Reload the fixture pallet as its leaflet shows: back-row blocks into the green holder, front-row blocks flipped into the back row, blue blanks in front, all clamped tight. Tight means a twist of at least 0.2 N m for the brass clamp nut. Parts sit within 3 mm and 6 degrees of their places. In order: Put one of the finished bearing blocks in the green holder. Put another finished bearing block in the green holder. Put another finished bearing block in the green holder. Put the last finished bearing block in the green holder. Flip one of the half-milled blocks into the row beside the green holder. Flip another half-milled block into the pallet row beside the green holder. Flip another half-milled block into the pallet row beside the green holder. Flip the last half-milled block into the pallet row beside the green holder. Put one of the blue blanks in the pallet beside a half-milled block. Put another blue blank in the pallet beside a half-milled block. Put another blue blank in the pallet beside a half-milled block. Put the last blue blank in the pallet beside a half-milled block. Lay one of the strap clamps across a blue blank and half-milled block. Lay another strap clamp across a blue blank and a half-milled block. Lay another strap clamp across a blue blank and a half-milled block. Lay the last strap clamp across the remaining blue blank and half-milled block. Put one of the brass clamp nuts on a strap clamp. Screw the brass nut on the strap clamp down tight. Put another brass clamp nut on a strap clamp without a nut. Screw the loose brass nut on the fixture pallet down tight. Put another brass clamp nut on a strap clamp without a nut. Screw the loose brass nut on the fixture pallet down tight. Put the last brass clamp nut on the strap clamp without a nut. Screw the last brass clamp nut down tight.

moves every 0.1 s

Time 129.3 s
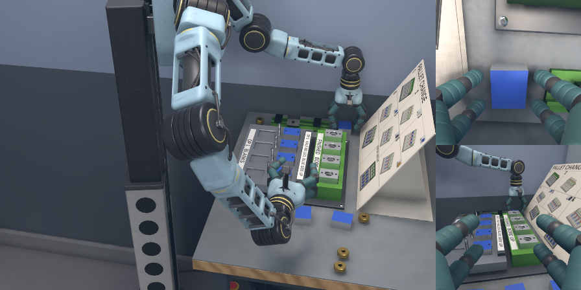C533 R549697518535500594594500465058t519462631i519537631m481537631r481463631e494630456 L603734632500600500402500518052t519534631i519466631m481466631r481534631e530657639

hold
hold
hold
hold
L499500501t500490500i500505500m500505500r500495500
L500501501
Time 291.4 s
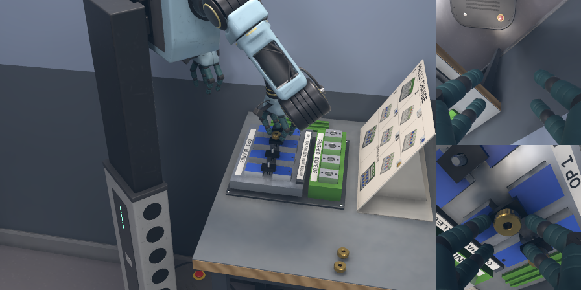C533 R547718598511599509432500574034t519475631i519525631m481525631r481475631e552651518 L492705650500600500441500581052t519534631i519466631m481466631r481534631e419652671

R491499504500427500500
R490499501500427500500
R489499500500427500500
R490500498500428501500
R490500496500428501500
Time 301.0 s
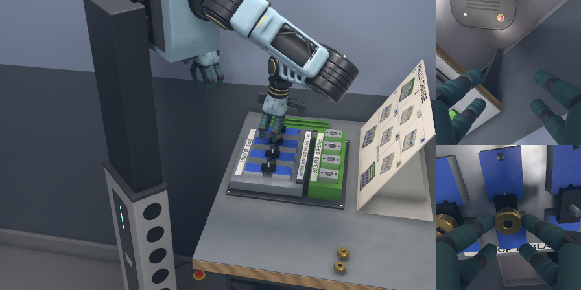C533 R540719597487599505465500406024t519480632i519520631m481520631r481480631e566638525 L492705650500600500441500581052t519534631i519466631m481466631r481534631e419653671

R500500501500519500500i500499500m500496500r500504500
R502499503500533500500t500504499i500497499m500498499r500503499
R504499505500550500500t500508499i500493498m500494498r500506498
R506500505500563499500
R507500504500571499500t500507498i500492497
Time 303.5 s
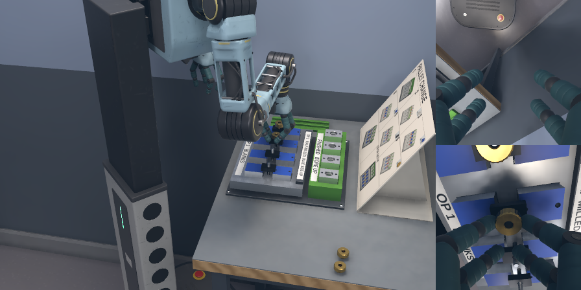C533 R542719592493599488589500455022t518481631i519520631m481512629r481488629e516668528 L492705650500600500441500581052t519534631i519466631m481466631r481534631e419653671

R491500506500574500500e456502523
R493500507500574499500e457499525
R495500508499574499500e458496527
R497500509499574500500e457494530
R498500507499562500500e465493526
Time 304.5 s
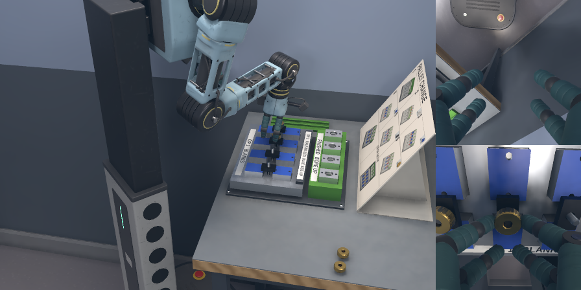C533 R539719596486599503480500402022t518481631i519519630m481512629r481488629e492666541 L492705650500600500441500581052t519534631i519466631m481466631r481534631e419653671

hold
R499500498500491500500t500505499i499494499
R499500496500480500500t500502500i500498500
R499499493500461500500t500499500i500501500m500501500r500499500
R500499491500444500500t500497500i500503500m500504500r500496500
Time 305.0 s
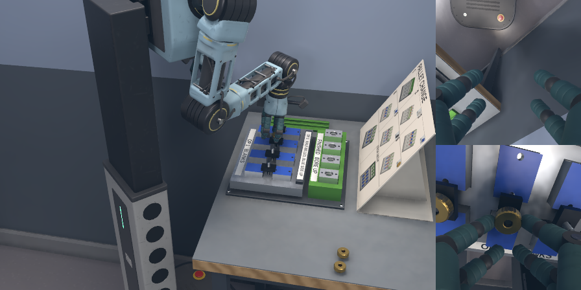C533 R539719595486599499507500400025t519479631i519520631m481512629r481487629e495667539 L492705650500600500441500581052t519534631i519466631m481466631r481534631e419653671

R502500490500432500500t500495499i500505499m500506500r500494500e541506472
R504500489500427500500t500495500i500506500m500509501r500491501e545503471
R506500490500425501500t500497500i500504500m500508502r500492502e547500472
R508500491500425501500i500501501m500507502r500494502e547497475
R509500493500425501500r500496501e547494477
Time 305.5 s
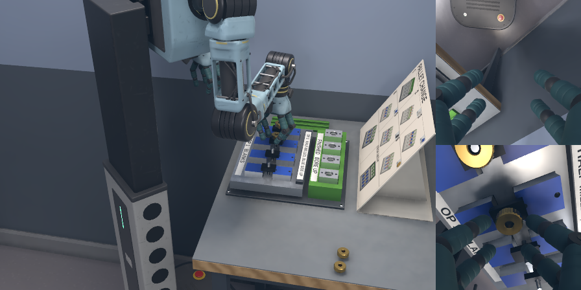C533 R542719592495599488589499454035t519475631i519526631m481523631r481477631e512668529 L492705650500600500441500581052t519534631i519466631m481466631r481534631e419652671

R510500495500425501500
R510500497500425501500
R510500499500425501500m500501500
R509500502499425501500r500499500
R508500504500425501500
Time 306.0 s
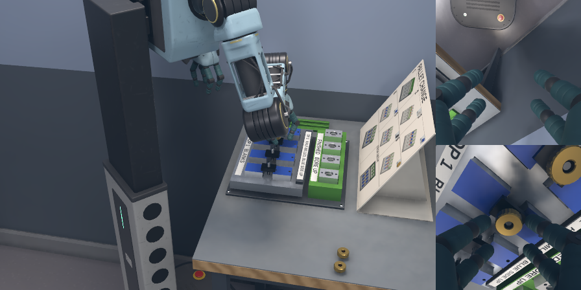C533 R546719592507599488589499546034t519475631i519525631m481525631r481475631e530664523 L492705650500600500441500581052t519534631i519466631m481466631r481534631e419652671

R507500506500425500500
R506499507500425500500
R503499508500426501500
R501500509500426501500
R499500509500426501500
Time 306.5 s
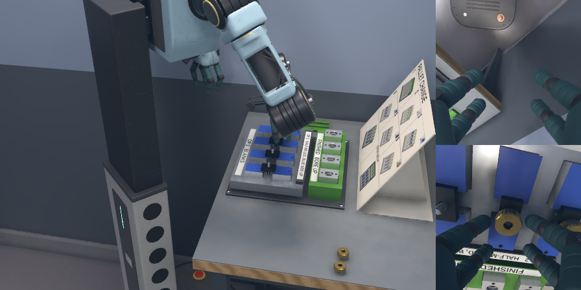C533 R548719596514599501492500600034t519475631i519525631m481525631r481475631e544657519 L492705650500600500441500581052t519534631i519466631m481466631r481534631e419652671

R497500509500425500500
R495499508500425500500
R493499507500425500500
R491499505500425500500
R490499504500425501500
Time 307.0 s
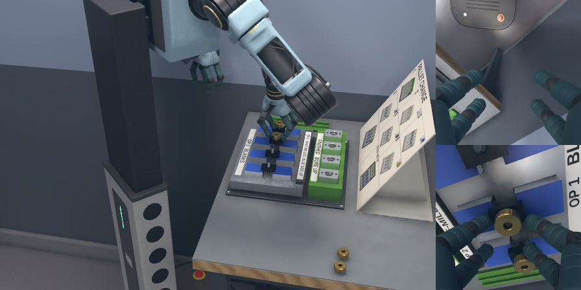C533 R546719599508599512414501551034t519475631i519525631m481525631r481475631e554649519 L492705650500600500441500581052t519534631i519466631m481466631r481534631e419652671

R489500502500425501500
R490499500500426500500
R490500497500426500500
R490499496500425500500
R491499494500425500500
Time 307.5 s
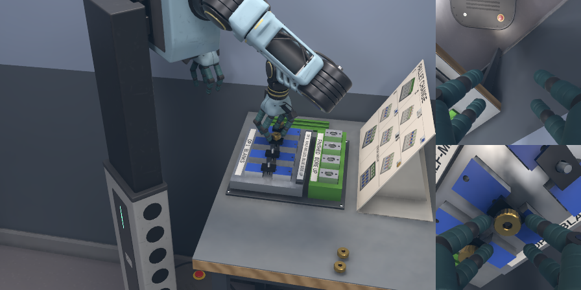C533 R541719599492599511419501441034t519475631i519525631m481525631r481475631e562642521 L492705650500600500441500581052t519534631i519466631m481466631r481534631e419652671

R492499493500429500500
R495499494500449501500
R497500496500471501500
hold
hold
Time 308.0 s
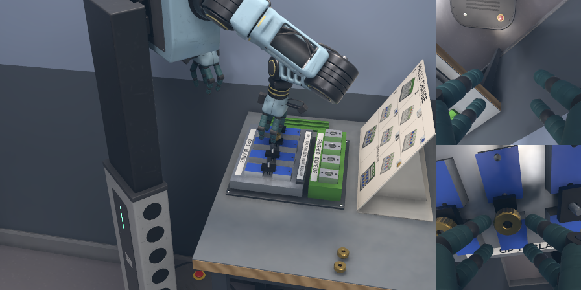C533 R540719597487599505463500407034t519475631i519525631m481525631r481475631e566638524 L492705650500600500441500581052t519534631i519466631m481466631r481534631e419652671

hold
hold
R499499500500501500500t500505500i500494500m500495500r500504500
R499499500500502500500
R499499500500504500500t500505500i500494500m500495500r500504500
R500500500500508499500t500505500i500495500m500495500r500504500
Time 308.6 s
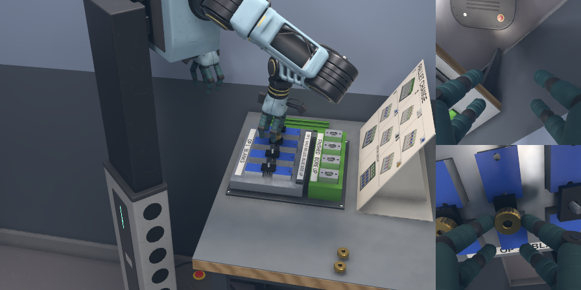C533 R540719597487599506461500408025t519479631i519520632m481520631r481479631e566639524 L492705650500600500441500581052t519534631i519466631m481466631r481534631e419652671

R500500501500515499500t500499500i500499500m500496500r500504500
R501500502500525500500t500499500r500504500
R503500504500542500500t500504499i500495498m500498499r500502499
R505500505500557500500t500508498i500489497m500493498r500506498
R507500504500568500500
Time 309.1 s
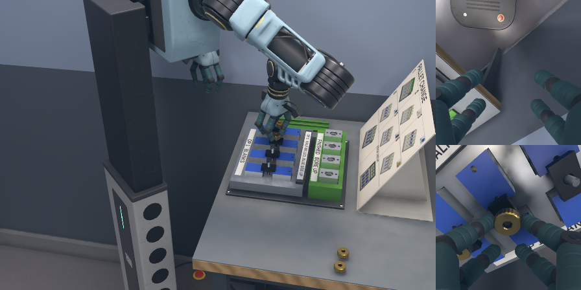C533 R541719598491599510427500432023t518480631i519519631m481515630r481483630e563641522 L492705650500600500441500581052t519534631i519466631m481466631r481534631e419652671

R509500503500573500500i500490497m500495498
R509500501500574500500
R510500499500575499500
R509500496500575499500
R509500494501575499500
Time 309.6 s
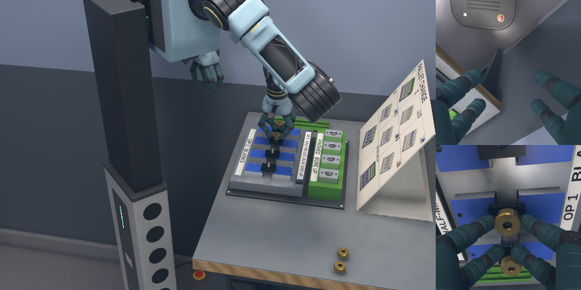C533 R545719599505599512408500539022t518480631i519518631m481510628r481487629e556647519 L492705650500600500441500581052t519534631i519466631m481466631r481534631e419652671

R507499492501575499500
R506499491500575499500
R504500489500576499500
R502500489500576499500e476518505
R499500488500575499500
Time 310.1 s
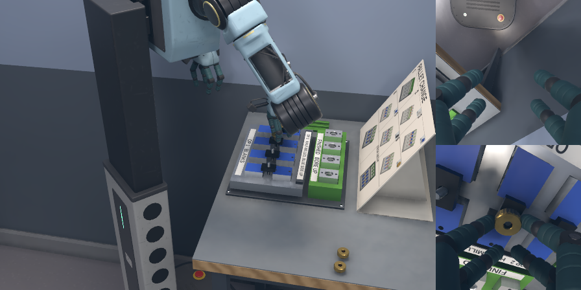C533 R548719596514599502489500599022t518481631i519519631m481510628r481487629e547655519 L492705650500600500441500581052t519534631i519466631m481466631r481534631e419652671

R497500488500575500500
R495500489500575500500
R493500490500575500500
R491500492499575500500
R490499493499575500500
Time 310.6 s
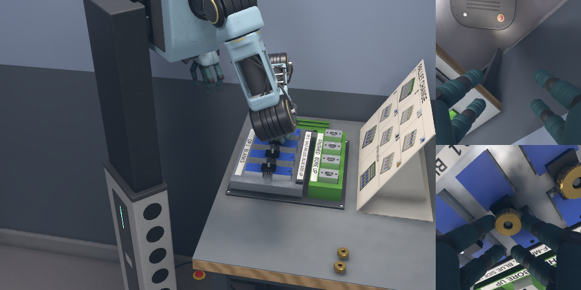C533 R546719592508599489582500558022t518481631i519519631m481510628r481487629e534662521 L492705650500600500441500581052t519534631i519466631m481466631r481534631e419652671

R489499495499575499500
R488500497500575499500
R488500500500575499500e459511517
R489500501500571500500e461508517
R492500502499552500500
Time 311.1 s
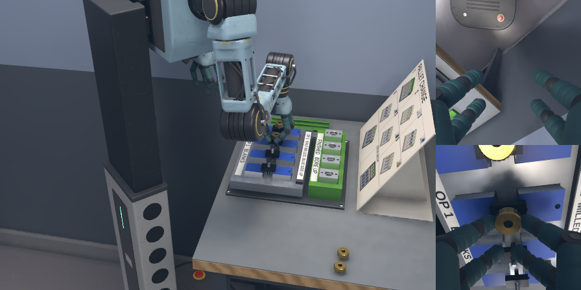C533 R542719591494599488591500459022t518481631i519519631m481510628r481487629e517667527 L492705650500600500441500581052t519534631i519466631m481466631r481534631e419653671

R495500501
hold
hold
hold
hold
R499500500501501500500t501513495i499477491m500489495r500512495
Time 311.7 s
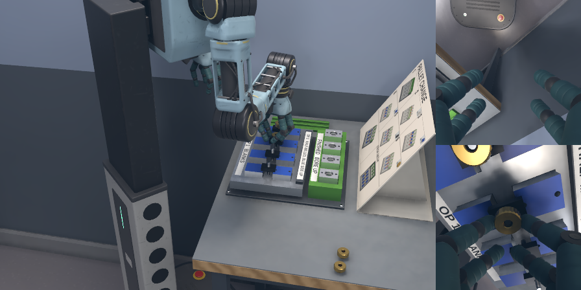C533 R541719591492599488584500445022t518481631i519519631m481510628r481487629e513668529 L492705650500600500441500581052t519534631i519466631m481466631r481534631e419653671

R500499501t501524488i499463478m500474484r500527484
R500499501500502500500t500532482i500453465m500466474r500535474
R500499501500502500500t500531482i500453464m500470476r500530476
R500499501500503500500t500532482i500453464r500531476
hold
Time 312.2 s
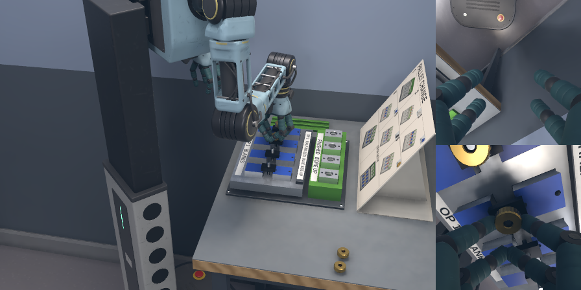C533 R541719591492599488582500443019t518483630i519518631m481503626r481494626e513668529 L492705649500600500441500581052t519534631i519466631m481466631r481534631e419653671

R500499501500503499500
R500499501501504499500
R499499501501507500500
R499499502501512500500
R499499503500520500500
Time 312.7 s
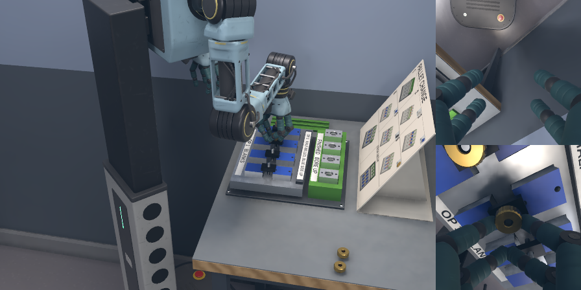C533 R541719591491599489579500438019t518483630i519518631m481504626r481494626e511668530 L492705649500600500441500581052t519534631i519466631m481466631r481534631e419653671

R499499504500528500500
R499499505500534500500
R499499505501535499500
R500499504501526499500
hold
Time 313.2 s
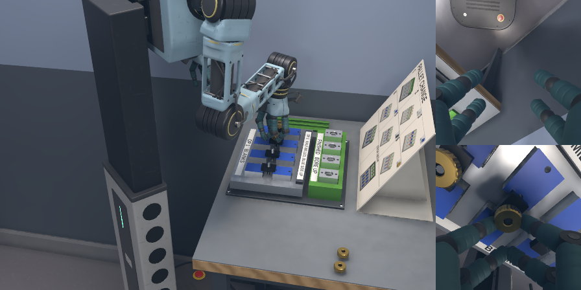C533 R539719593487599493546500411018t517483630i519517631m481504626r481494626e503668534 L492705649500600500441500581052t519534631i519466631m481466631r481534631e419653671

hold
R503499501t502530483i499454464
Ri499454464
Ri499454464
Rt501517493i499472486m500484490r500517490
R503499501500500500500t499500500i500501500m500499500r500499500
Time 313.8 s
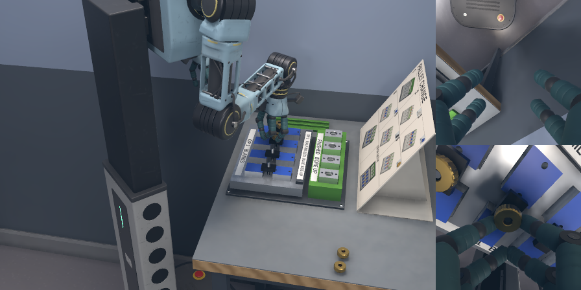C533 R539719593487599494542500409018t517483630i519517631m481504626r481494626e502668534 L492705649500600500441500581052t519534631i519466631m481466631r481534631e419653671

R502499501500499500500t500498500i500502500m500502500r500498500
R502499500500498500500t500496500i500504500m500504500r500497500
R502500499500494499500t501494500i500506500m500512502r500491502
R501500497500486499500t501493500m500514503r500488502e511500492
R501500496500476500500t501496501m500514504r500488503
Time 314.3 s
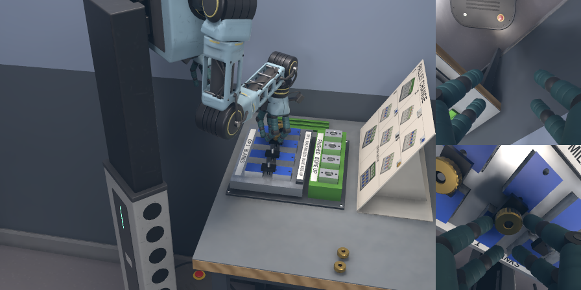C533 R540719593488599493546499411030t517477630i519523631m481511627r481487628e504668533 L492705650500600500441500581052t519534631i519466631m481466631r481534631e419653671

R502500494500465500500t501500501i500501500m500510503r500491503
R504499494501457501500r500494502
R505500494500453501500m500504501
R505500495500460501500
R502500497500475500500
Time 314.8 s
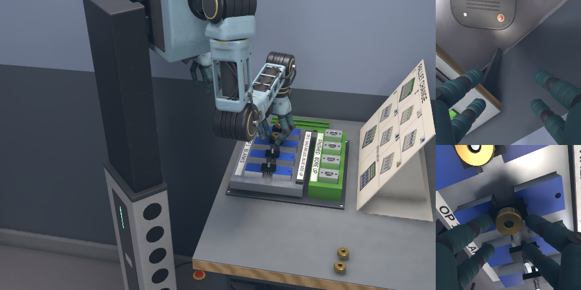C533 R542719591494599487587500451034t519475631i519525631m481524631r481476631e514668528 L492705650500600500441500581052t519534631i519466631m481466631r481534631e419652671

R501500498500488500500
hold
hold
R499499499
Rt500506500i500494500m500495500r500505500
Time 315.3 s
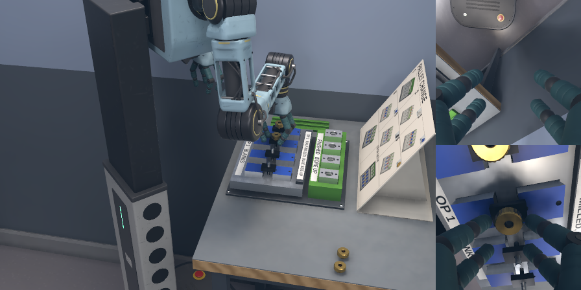C533 R542719591495599487592500461033t519476631i519525631m481525631r481476631e516667528 L492705650500600500441500581052t519534631i519466631m481466631r481534631e419652671

hold
R500499500t500506500i500494500m500495500r500505500
R500499500501501500500t500506500i500499500m500495500r500505500
Rt500501499m500495500r500505500
R499500500t500500499m500495500r500505500
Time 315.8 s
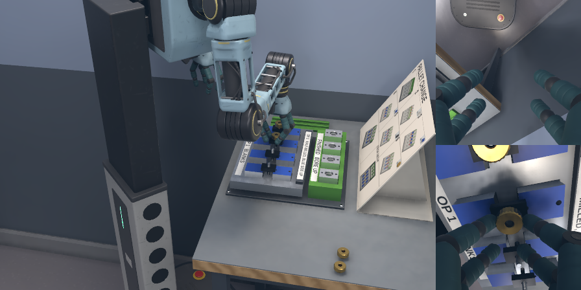C533 R542719591495599487592500460025t518481632i519522632m481517631r481483631e516667528 L492705650500600500441500581052t519534631i519466631m481466631r481534631e419652671

R500500500500501500500m500495500r500505500
Rm500495500r500505500
Ri500497499m500498500r500502500
Rt500513495i500479492m500483492r500517492
R499500499500501500500t500525488i500462479m500468479r500532478
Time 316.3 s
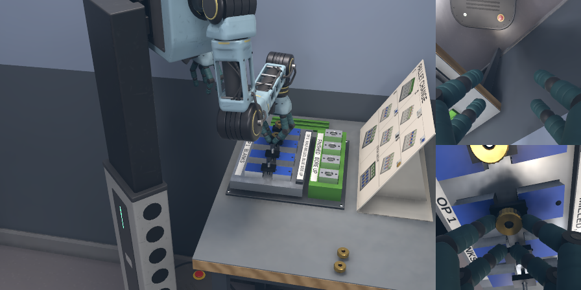C533 R542719591494599487591500459022t518482630i519520631m481506628r481494628e516667528 L492705650500600500441500581052t519534631i519466631m481466631r481534631e419652671

R499499499500503500500t500533481i500453466m500461467r500539467
R498499500500508500500t500531482i500454467m500466471r500534471
R498499501500517500500t500531482
R497499502500524500500
R498499502500521500500e490501505
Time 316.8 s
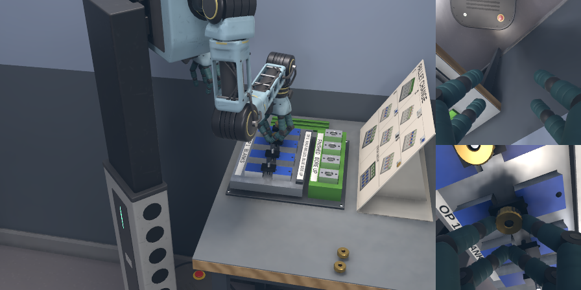C533 R541719591492599488584500446019t517483630i519518631m481505627r481496627e513668529 L492705649500600500441500581052t519534631i519466631m481466631r481534631e419652671

hold
hold
hold
hold
hold
R499499500501508500500
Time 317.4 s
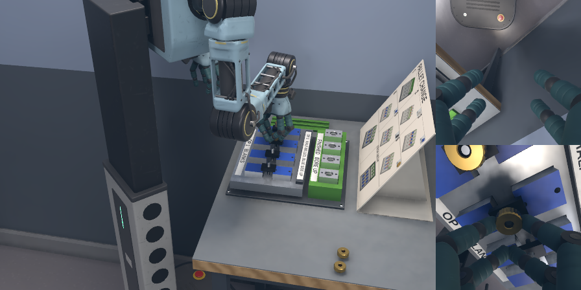C533 R541719592491599489578500437019t517483630i519518631m481505627r481496627e512668530 L492705650500600500441500581052t519534631i519466631m481466631r481534631e419652671

R499499501501514500500
R498499502500519500500
R498499502500520500500
R498499501500515499500
R498499500500509499500
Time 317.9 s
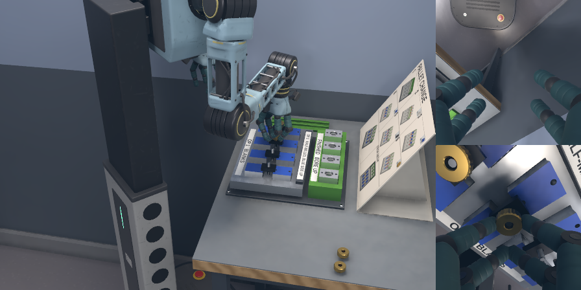C533 R540719593489599491563500422019t517483630i519518631m481505627r481496627e508668532 L492705650500600500441500581052t519534631i519466631m481466631r481534631e419652671

hold
R499499499
Rt502531483i499455467
Ri499455467
Ri499455467
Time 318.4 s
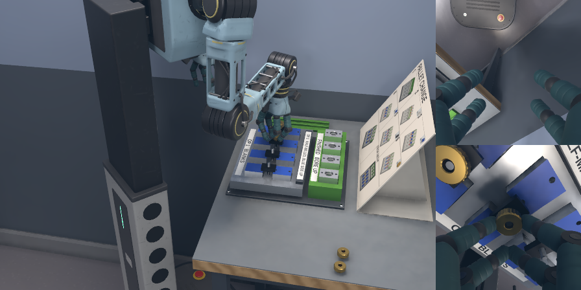C533 R540719593489599491561499421019t517483630i519518631m481505627r481496627e507668532 L492705650500600500441500581052t519534631i519466631m481466631r481534631e419652671

Ri498455466
Ri498455466
R499498499i498455466
Ri498455466
Ri498455466
Ri498455466
Ri498455466
Ri498455466
R499499499501505500500i498455466
R499499500501511500500i498455466
R498499501500517500500i498455466
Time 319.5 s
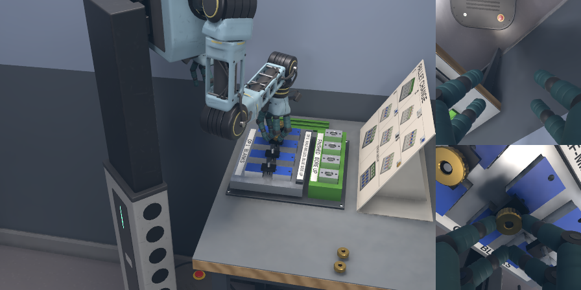C533 R540719593489599492558500418019t518483630i519518631m481505627r481496627e506668532 L492705650500600500441500581052t519534631i519466631m481466631r481534631e419652671

R498498501500521500500i498455466
R498498501500519500500i498455466
Ri498455466
Ri498455466
Ri498455466
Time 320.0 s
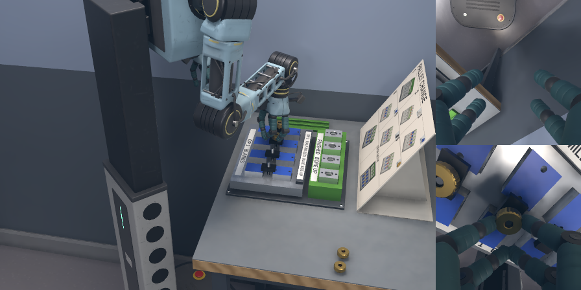C533 R540719594487599494540500408019t518483630i519518631m481505627r481496627e503668534 L492705650500600500441500581052t519534631i519466631m481466631r481534631e419652671

R500499499i498455466
Ri498455466
R500499499500503499500i497455466
R499499500500510499500i497455466
R499499501500517500500i497455466
R499499501501516500500i497455466e493500504
Ri497455466
